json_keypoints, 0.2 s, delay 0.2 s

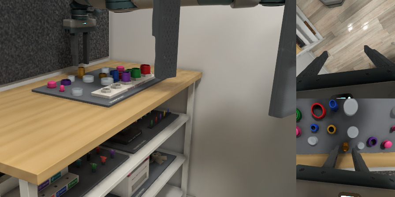R 352 -873 74, 0 0 -100, 96 26 0, 44. L 716 115 266, 0 0 -100, 0 100 0, 128. Base. Camera 951 310 341, -60 -74 -30, -79 62 3
{"right": {"points": [351.5, -873.0, 193.5, 320.9, -881.3, 73.4, 383.0, -864.4, 73.6]}, "left": {"points": [716.4, 114.6, 386.0, 716.1, 188.8, 266.1, 716.2, 40.8, 265.9]}, "base": [0.0, 0.0, 0.000]}

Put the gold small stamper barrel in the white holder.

{"right": {"points": [350.7, -873.1, 176.1, 320.0, -881.4, 56.0, 382.1, -864.4, 56.2]}, "left": {"points": [716.3, 114.8, 386.0, 716.2, 188.8, 266.1, 716.3, 40.8, 266.0]}}
